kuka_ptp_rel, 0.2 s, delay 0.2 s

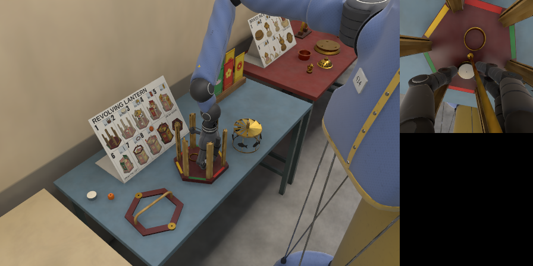R joints 83 59 -124 122 -56 -26 -89, 506 -366 50, 4 -2 -100, -57 -82 0, 37, tips 0 -31 177, 15 28 178, -15 29 178. Torso joints 830. Base. Camera 629 644 1078, -7 -76 -65, -100 9 0

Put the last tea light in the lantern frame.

PTP_REL {A1 1.49, A2 0.76, A3 0.64, A4 1.56, A5 -2.03, A6 0.73, A7 1.20}
GRIP(37.9)
